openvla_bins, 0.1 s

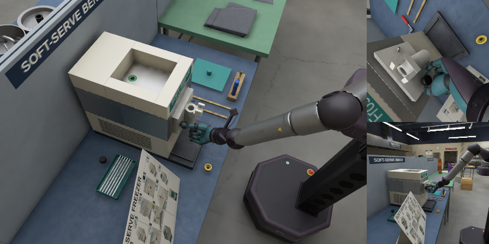R 9 12 1111, -94 -31 17, 8 26 96, 20, tips 6 22 124, 25 69 126, 6 45 71, -10 42 62, -21 41 56. Base. Camera 1188, 4 -55 -83

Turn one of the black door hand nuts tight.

128 128 128 128 128 128 20 130 130 128 127 126 128 128 128 128 128 128 128 128 128 128 128 128 128
